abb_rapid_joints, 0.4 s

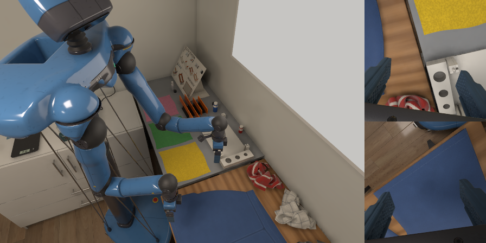R joints 6 -16 130 0 -114 -6, 317 -244 131, 0 0 -100, 0 100 0, 94. L joints -20 22 92 0 -115 20, 526 52 174, 0 0 -100, 0 100 0, 94. Torso joints 830. Base. Camera 435 -690 1133, -8 71 -70, 100 7 -4
T_ROB_R: MoveAbsJ [5.8,-16.0,129.8,0.0,-113.8,-5.8], vmax, fine, tool0;
T_ROB_R: g_MoveTo 94.0;
T_ROB_L: MoveAbsJ [-19.5,22.3,92.2,0.0,-114.5,19.5], vmax, fine, tool0;
T_ROB_L: g_MoveTo 94.0;
Set_torso [830.3];
Set_base [0.0,0.0,0.0];

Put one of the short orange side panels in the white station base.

T_ROB_R: MoveAbsJ [6.4,-16.2,129.9,0.2,-113.7,-6.4], vmax, fine, tool0;
T_ROB_L: MoveAbsJ [-19.9,22.2,92.5,-0.2,-114.7,19.8], vmax, fine, tool0;
Set_base [0.8,1.2,0.1];
